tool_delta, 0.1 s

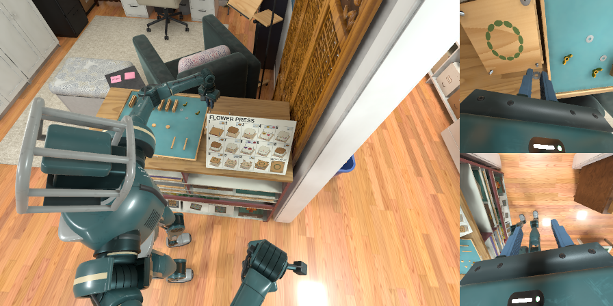R 84 709 57, 0 100 0, 13 0 -99, 58. L -100 986 923, 0 100 0, -86 0 50, 16. Base. Camera 1952, 1 85 52, 100 -1 0

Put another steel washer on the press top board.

R500500500 L500500500500500499494 B500500500
